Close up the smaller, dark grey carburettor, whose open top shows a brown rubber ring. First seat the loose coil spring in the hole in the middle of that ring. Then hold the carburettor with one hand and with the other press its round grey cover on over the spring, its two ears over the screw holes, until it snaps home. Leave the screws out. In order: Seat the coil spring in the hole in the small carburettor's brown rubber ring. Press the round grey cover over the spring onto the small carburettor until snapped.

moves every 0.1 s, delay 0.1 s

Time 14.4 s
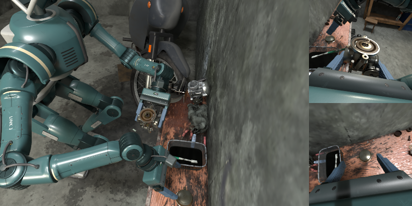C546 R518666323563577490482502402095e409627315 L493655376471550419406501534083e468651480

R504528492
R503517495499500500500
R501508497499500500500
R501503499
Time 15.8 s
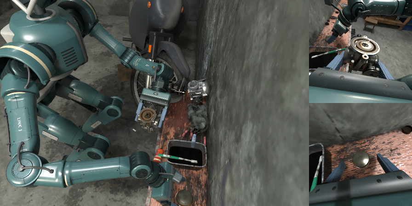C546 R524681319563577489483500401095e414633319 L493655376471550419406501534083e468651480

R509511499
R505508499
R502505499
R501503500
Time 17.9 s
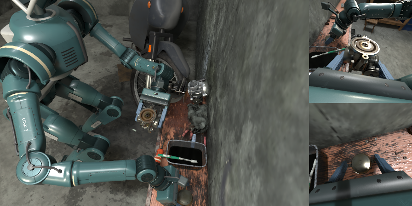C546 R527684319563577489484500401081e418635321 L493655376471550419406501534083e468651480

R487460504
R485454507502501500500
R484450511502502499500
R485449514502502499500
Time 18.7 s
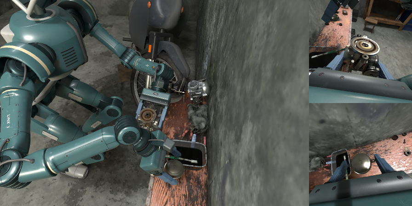C546 R515646329564576490479505402081e410623314 L493655376471550419406501534083e468651480

R480462531505504499500
R477470535505504499500
R474481540504504500500
R472489543504503500500
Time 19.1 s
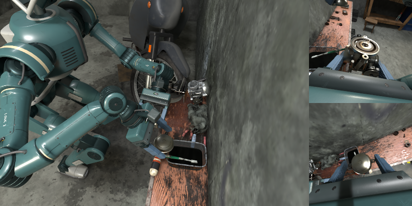C546 R507632342565576491473512404081e410619313 L493655376471550419406501534083e468651480

R472497546505503499500e504499501
R471501546505503499500e506501502
R472504546504503500500e514505505
R473504543503503500500
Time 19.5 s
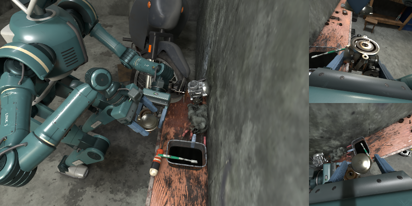C546 R495630361566575493469518407081e412619314 L493654376471550419406501534083e468651480

R478505536503502500500
R483504528
R489504518501501500500
R494502510
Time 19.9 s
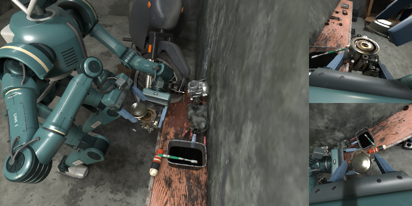C546 R486632375566575494467521408081e419622317 L493654376471550419406501534083e468651480

R498501504
hold
R500501501500499500506
hold
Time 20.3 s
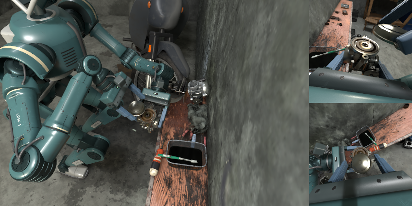C546 R485633376566575493466521408081e421623318 L493654376471550419406501534083e468651480

R500500500500500500500
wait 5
R503500499
R507501498
R513502496500500499500
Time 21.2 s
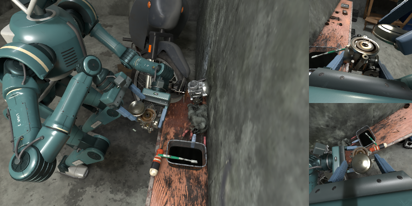C546 R486633376566575493466521408081e421623318 L493655376471550419406501534083e468651480

R518503495
R518505495500500498500
R514507496
R508508498
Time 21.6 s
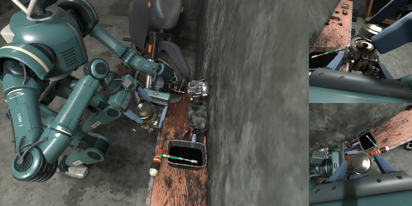C546 R492634374566574493467522408081e422624318 L493655376471550419406501534083e468651480

R504508501
R501507502
R500506501
R500504501
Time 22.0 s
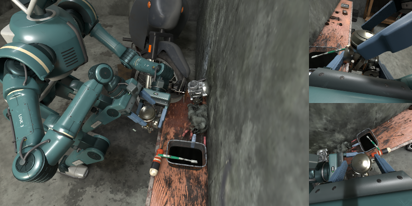C546 R495638374567574493467522408081e421626319 L493655376471550419406501534083e468651480

R500502501
R500501500
hold
hold
hold
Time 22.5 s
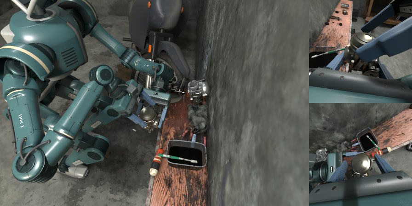C546 R495639374567574493467522408081e421626319 L493655376471550419406501534083e468651480

R500500500499500500510
R500500500499500500508
R500500501500500500500
hold
R500498500
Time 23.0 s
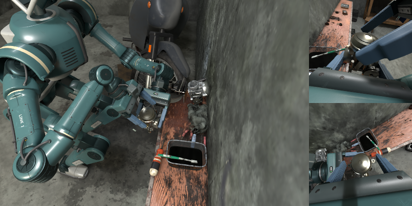C546 R495639374567574493467521408089e421626319 L493654376471550419406501534083e468651480

R499496499501499502500
R499492498502499505500
R499488497503499508500
R499488498503498510481
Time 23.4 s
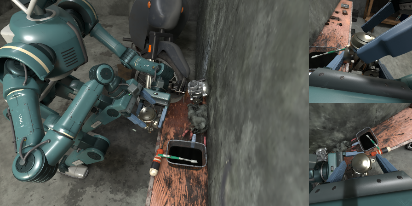C546 R495638374565576495467522408089e422625319 L493654376471550419406501534083e468651480

R499491499503497511500
R499496500504497511461
R500499500504498511500
R500500501504498511460
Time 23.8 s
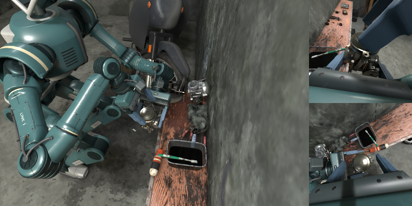C546 R494634373552585501467521408089e426623320 L493655376471550419406501534083e468651480

R500500501504498511500
R499501500504497511460e507494503
R499502500503498511460e506488501
R499502500502498508460
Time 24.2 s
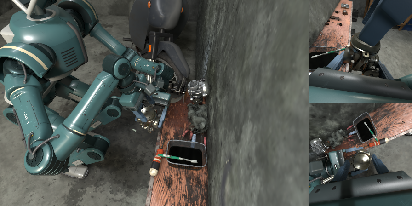C546 R494634374538592508466522408061e429621322 L493655376471550419406501534083e468651480

R500505501502499505460
R500507502501500503465
R501508502
R501509502
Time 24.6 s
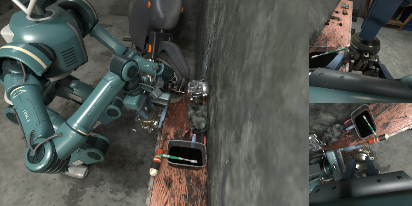C546 R494636374529595511466521408026e431620322 L493655376471550419406501534083e468651480

R500511500
R500512500
R500512500 L500491500497500501500
R500511500499500501500 L500490500
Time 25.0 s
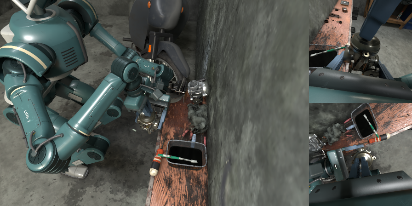C546 R495638375530595512466522409007e430620322 L493657377471552420406500534083e468651479

hold
R499510499 L500490500
R499510499
hold
R499509499
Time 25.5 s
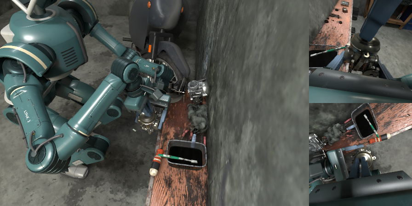C546 R495638375530595512466522409007e430621322 L493656376471552420406500534083e468651479

R499506499
R498500498
R497493496
R497488492498501499505
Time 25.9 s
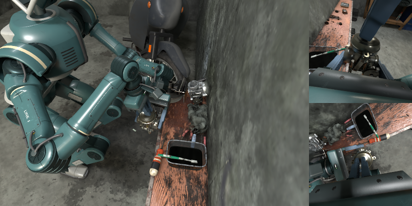C546 R494636375529595512466522409007e431620322 L493655376471551419406501534083e468650479

R496484486497502496500 L502501504500500500500
R495483480496504493524 L503505505502501498500
R493487473495507489500 L505504507504502496500e503496499
R492492468494508486531 L509504510507503493500
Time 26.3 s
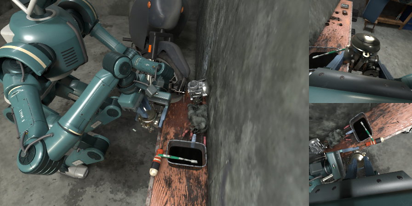C546 R492630368536593506464520409025e428617320 L494654377471551419406502535083e468650480

R491495465493509485500 L513505513509504489500
R491496464493509485532 L517505515511505487500
R491496465493509485500 L517505516512505486500
R492496469494508487523 L518504517512505486500
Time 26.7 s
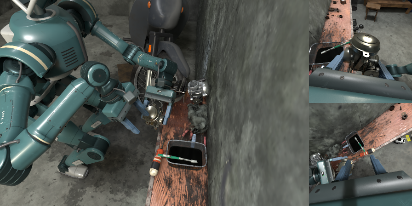C546 R489628353555583492456520412061e411615313 L499656382475566429410511542083e472645480

R493496476495506490500 L519504518511505486500
R496497484497504493500 L519504517511506486500
R498499491498503496500 L519504517512506485500
R499500496 L519504517512506485500
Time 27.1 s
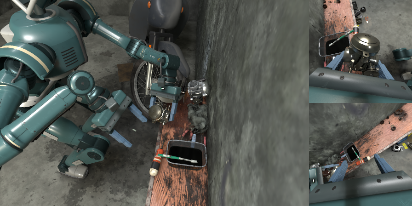C546 R486626344565574482452521415080e396610310 L507659389486581443417522552083e477638481

L519504517511505486500
L519505517511505486500
L519506517512505486500
L519506517512506486500
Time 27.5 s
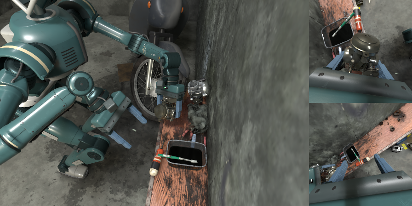C546 R486626344565574481452521415080e395609310 L515661396500591458427529562083e480632482

L519506517511506486500
L519506516511506486500
L518506515511505486500e501497502
L516509513510504488500
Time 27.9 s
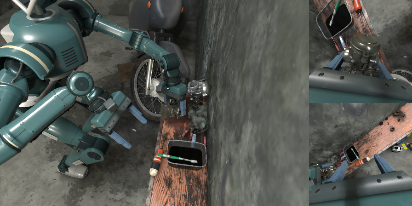C546 R486626344565574481452521415080e395609310 L523665403517595473439531573083e481628483

L513515510508504490500
L510520507505503492500
L506523503503502495500
L503523501502501497500
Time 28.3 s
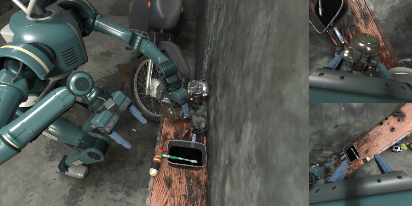C546 R486626344565574481452521415080e395609310 L528672407529594482447531579083e481629484

L501519499
L500513500
L500506500500501500500
L500502501
